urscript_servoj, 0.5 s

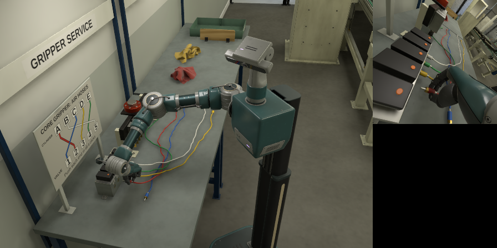R joints 84 29 -111 68 -92 103 -3, 551 -244 50, 5 -5 -100, -73 -69 0, 8, tips 14 34 125, 24 56 126, 6 58 125, -10 42 56, -22 41 51. Torso joints 763. Base. Camera 723 897 1164, -31 -75 -58, -91 41 -4
servoj([1.4677, 0.5141, -1.9376, 1.1874, -1.6072, 1.7907, -0.0448])
rq_move(234)
set_thumb([0.014, 0.034, 0.125])
set_index([0.024, 0.056, 0.126])
set_middle([0.006, 0.058, 0.125])
set_ring([-0.010, 0.042, 0.056])
set_little([-0.022, 0.041, 0.051])
set_torso([0.763])
set_base([0.000, 0.000, 0.0000])

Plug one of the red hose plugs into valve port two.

servoj([1.4531, 0.4820, -1.9261, 1.0539, -1.5855, 1.7999, -0.0759])
rq_move(255)
set_thumb([0.017, 0.053, 0.118])
set_index([0.022, 0.046, 0.122])
set_middle([0.006, 0.050, 0.122])
set_base([0.000, 0.000, -0.0001])
